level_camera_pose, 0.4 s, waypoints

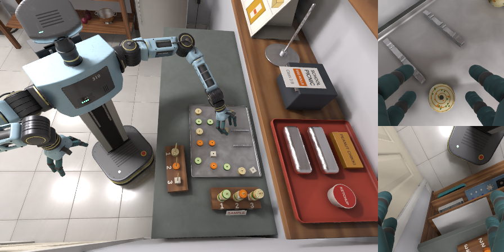R -398 754 263, 0 100 0, 41 0 91, 112, tips 19 -66 131, 19 66 131, -19 66 131, -19 -66 131. L 309 968 535, 47 77 -44, -69 0 -72, 64, tips 19 40 131, 19 -40 131, -19 -40 131, -19 40 131. Base. Camera 1027, 7 87 48, 100 -8 0
R400688316500600500541500591112t500500500i500500500m500500500r500500500 L577742384547577456431500428064t500500500i500500500m500500500r500500500 B500500500

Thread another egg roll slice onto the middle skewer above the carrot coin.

L577748383547577456431500428040t500487500i500513500m500513500r500487500
